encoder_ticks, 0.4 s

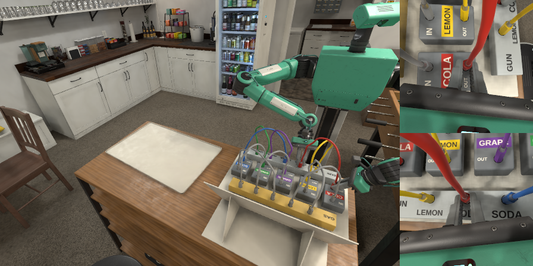R joints 89 37 -113 122 35 -68 93, 559 -110 69, 61 9 -79, 16 -99 1, 14. L joints 77 31 -91 81 112 -58 -61, 644 40 74, -8 -60 -79, -99 16 -2, 14. Torso joints 698. Base. Camera 1406 -143 775, -70 -43 -57, -50 87 -5
3057,2466,758,3437,2446,1273,3111,14,2929,2396,1013,2966,3324,1391,1358,14,698,0,0,2048

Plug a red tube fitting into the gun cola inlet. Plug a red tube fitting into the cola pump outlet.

3053,2463,756,3427,2460,1282,3103,0,2922,2388,1004,2955,3315,1391,1358,0,696,0,0,2048
